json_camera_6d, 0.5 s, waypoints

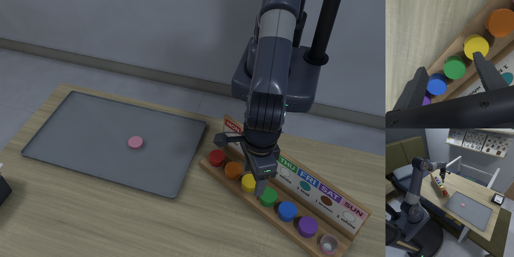R 146 121 886, 2 68 73, -22 -71 67, 64. Base. Camera 871, -1 -68 -74
{"arm": {"position": [0.146, 0.121, 0.886], "rotation": [-0.976, 0.173, -0.135, -0.219, -0.711, 0.669], "gripper": 0.064}, "base": [0.000, 0.000, 0.000]}

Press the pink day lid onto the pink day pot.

{"arm": {"position": [-0.016, 0.044, 0.968], "rotation": [-0.976, 0.172, -0.136, -0.219, -0.714, 0.665], "gripper": 0.064}, "base": [0.000, 0.000, 0.000]}
